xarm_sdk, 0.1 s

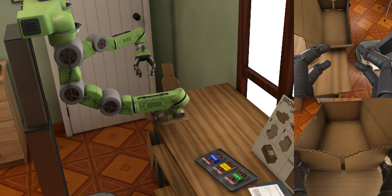R 517 -74 893, 0 71 -70, 100 0 0, 126, tips 19 -81 141, 18 80 141, -18 80 142, -18 -80 142. L 501 242 999, -9 -74 -67, -99 12 0, 49, tips 19 33 146, 18 -32 146, -18 -33 147, -18 33 146. Base. Camera 39 -1624 1842, 21 86 -46, 96 -28 -8
right.set_servo_cartesian([517.1, -73.8, 893.4, -179.8, -45.3, 89.9])
right.set_gripper_position(850)
right.move_thumb(18.9, -80.6, 141.3)
right.move_index(18.4, 80.1, 140.9)
right.move_middle(-18.4, 80.1, 142.0)
right.move_ring(-18.4, -80.3, 142.0)
left.set_servo_cartesian([500.9, 242.0, 998.9, 179.9, -48.1, -96.8])
left.set_gripper_position(333)
left.move_thumb(18.5, 33.1, 146.5)
left.move_index(18.4, -32.3, 146.4)
left.move_middle(-18.4, -32.6, 146.6)
left.move_ring(-18.4, 32.9, 146.3)
base.move(0.0, 0.0, 0.0)

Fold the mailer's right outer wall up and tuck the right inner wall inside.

right.set_servo_cartesian([513.7, -84.8, 873.0, -180.4, -51.1, 90.4])
right.move_thumb(19.4, -60.7, 147.6)
right.move_index(18.4, 49.3, 149.0)
right.move_middle(-18.4, 38.8, 150.6)
right.move_ring(-18.4, -37.8, 150.5)
left.set_servo_cartesian([500.3, 241.0, 998.6, 179.9, -48.1, -96.8])
left.set_gripper_position(336)
left.move_index(18.4, -33.1, 146.4)
left.move_middle(-18.4, -33.6, 146.5)
left.move_ring(-18.4, 33.4, 146.3)
base.move(0.1, 0.0, 0.0)
